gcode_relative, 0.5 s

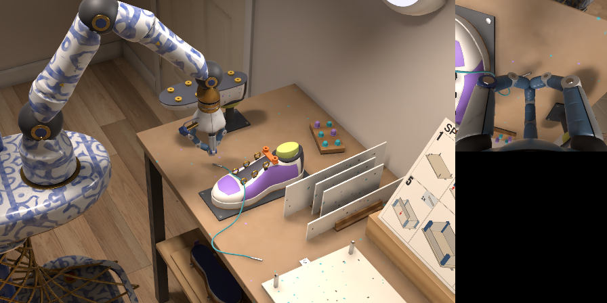R 481 -107 64, 0 0 -100, 21 98 0, 1, tips 0 -11 131, 7 3 132, -7 2 132. Base. Camera -128 -1460 1313, 34 69 -65, 90 -43 2

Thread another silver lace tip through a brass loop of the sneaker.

G91 G1 X29.4 Y-8.5 Z-18.5 A0.2 B-0.2 C-38.0 S21.8
M100 (thumb) 0.0 -4.5 0.5
M100 (index) 7.0 4.9 0.3
M100 (middle) -8.3 5.1 0.8
